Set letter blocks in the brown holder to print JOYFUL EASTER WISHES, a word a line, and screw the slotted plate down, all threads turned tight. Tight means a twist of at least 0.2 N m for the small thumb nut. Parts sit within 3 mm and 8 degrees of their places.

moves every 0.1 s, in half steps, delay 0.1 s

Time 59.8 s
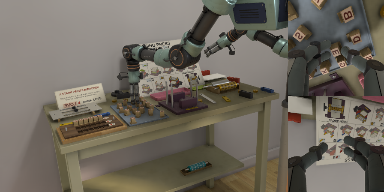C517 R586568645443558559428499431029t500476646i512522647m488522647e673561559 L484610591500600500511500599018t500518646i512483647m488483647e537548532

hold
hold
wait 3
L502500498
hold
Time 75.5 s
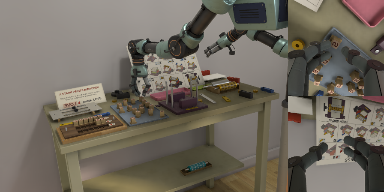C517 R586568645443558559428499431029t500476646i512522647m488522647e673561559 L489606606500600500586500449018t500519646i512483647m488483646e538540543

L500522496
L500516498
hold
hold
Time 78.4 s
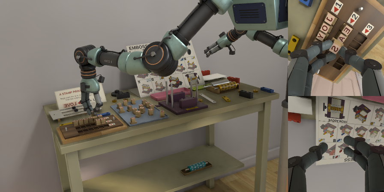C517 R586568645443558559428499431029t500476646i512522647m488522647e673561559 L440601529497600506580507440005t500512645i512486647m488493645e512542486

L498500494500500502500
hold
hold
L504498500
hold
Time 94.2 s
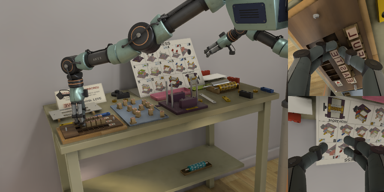C517 R586568645443558559428499431029t500476646i512522647m488522647e673561559 L430609526503600492506508599005t500512644i512494644m488486647e501526507

L502498500
L504498500
Lt500495499m500510496
Lt500496499m500507497
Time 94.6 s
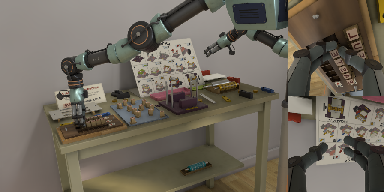C517 R586568645443558559428499431029t500476646i512522647m488522647e673561559 L430609526503600492507508599005t500512644i512494644m488486647e501526508

L504496500t500499500m500503499
Lt500501500i500499500m500499500
Lt500502500i500497500m500498500
L502492498t500503499i500496500m500497500
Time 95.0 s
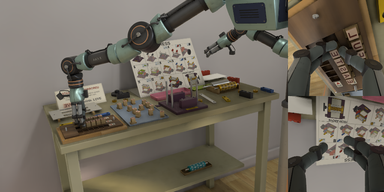C517 R586568645443558559428499431029t500476646i512522647m488522647e673561559 L430609526503600492507508599008t500514645i512493644m488484647e501526508

L504478500
L506466500
L522462503502496500500t500501501i500495501
L538464508502492500500t500502501i500494502
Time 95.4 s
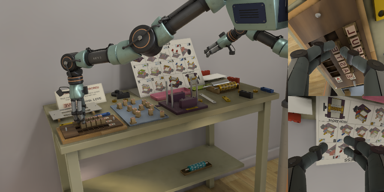C517 R586568645443558559428499431029t500476646i512522647m488522647e673561559 L431603527503600493505507600013t500516644i512489645m488483647e503531503

L563476517502490500500i500494502
L583488524502486500500
L597496527502484500500
L614498533502482500500
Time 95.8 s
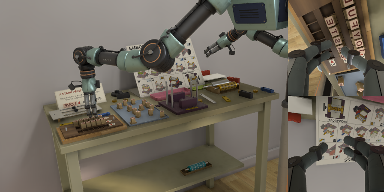C517 R586568645443558559428499431029t500476646i512522647m488522647e673561559 L448600531503600494496506600017t500518645i512484646m488482647e514544492

L626498536504478502500
L634498538504476502500i500499500
L634496540504476500500
L632498540504478500500
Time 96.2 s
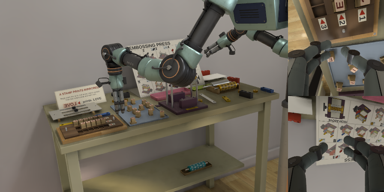C517 R586568645443558559428499431029t500476646i512522647m488522647e673561559 L476600539502600497479503598018t500518645i512483646m488482647e530556486

L630498540504478502500
L634498540502476502500
L628500536502478502500
L604508529502482502500
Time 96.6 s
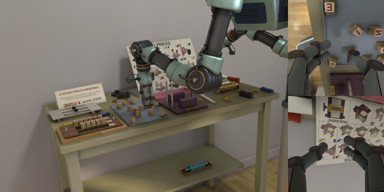C517 R586568645443558559427499431029t500476646i512522647m488522647e673561559 L504601548500600500463501593018t500518645i512483646m488482647e555564492

L575516520502488500500
L543522512502494500500
L516522503500498500500
L504514500
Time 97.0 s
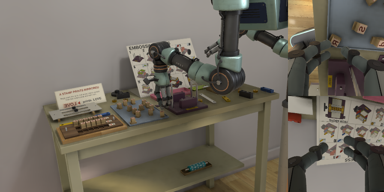C517 R586568645443558559428499431029t500476646i512522647m488522647e673561559 L514605551500600500457500590018t500518645i512483646m488482647e569565497

hold
hold
L500500498
L500510498500496500500
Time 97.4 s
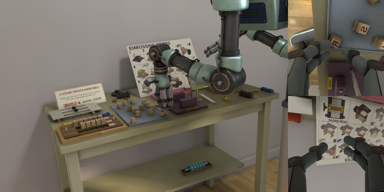C517 R586568645443558559428499431029t500476646i512522647m488522647e673561559 L514606551500600500457500590018t500518645i512483646m488482647e569565497

L500518498500492500500
L500520498
L500516498
L500508498
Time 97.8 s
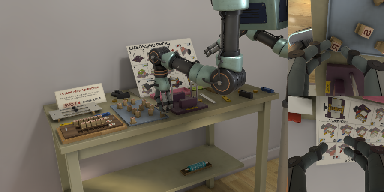C517 R586568645443558559428499431029t500476646i512522647m488522647e673561559 L514610551500600500454500589018t500518645i512483646m488482647e570565496

L502502498
hold
L502498498
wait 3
L500500498
hold
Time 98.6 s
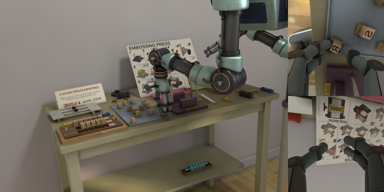C517 R586568645443558559428499431029t500476646i512522647m488522647e673561559 L514610551500600500454500589018t500518645i512483646m488482647e570565496

L500498498
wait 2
L502500500t500496501i500505500m500505500
hold
Lt500496500m500506500
